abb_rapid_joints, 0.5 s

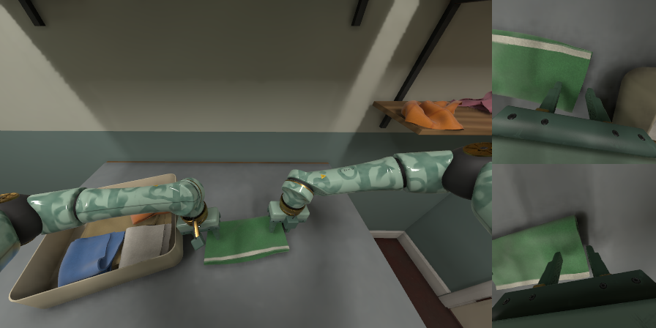R joints 97 30 -118 104 -113 66 52, 437 -114 37, -1 12 -99, 8 -99 -12, 46. L joints 76 39 -93 112 97 -89 106, 407 120 40, 0 -13 -99, -9 99 -13, 46. Torso joints 334. Base. Head 0 40. Camera 153 0 560, 77 0 -64, 0 -100 0
T_ROB_R: MoveAbsJ [97.0,30.3,-118.1,104.0,-113.0,66.1,51.6], vmax, fine, tool0;
T_ROB_R: g_MoveTo 46.1;
T_ROB_L: MoveAbsJ [76.1,38.7,-92.8,112.0,96.5,-88.7,106.1], vmax, fine, tool0;
T_ROB_L: g_MoveTo 45.8;
Set_torso [334.0];
Set_base [0.0,0.0,0.0];
Set_head [0.1,40.0];

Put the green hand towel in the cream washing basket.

T_ROB_R: MoveAbsJ [96.2,30.4,-118.3,103.6,-113.5,65.5,51.8], vmax, fine, tool0;
T_ROB_L: MoveAbsJ [75.2,38.6,-93.0,111.7,95.0,-88.0,106.1], vmax, fine, tool0;
Set_base [0.1,0.0,0.0];
